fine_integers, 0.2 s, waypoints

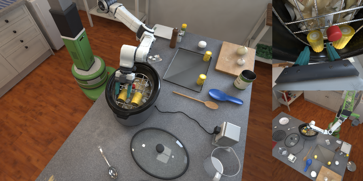R 671 -589 176, 1 -56 -83, 100 1 0, 57. Base. Camera 916 -1010 886, -21 53 -82, 94 33 -3
67147,-58863,17616,18737,18910,-5684,5677,0,0,0

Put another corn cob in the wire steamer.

67876,-58501,22637,18756,18902,-5645,5677,28,44,3
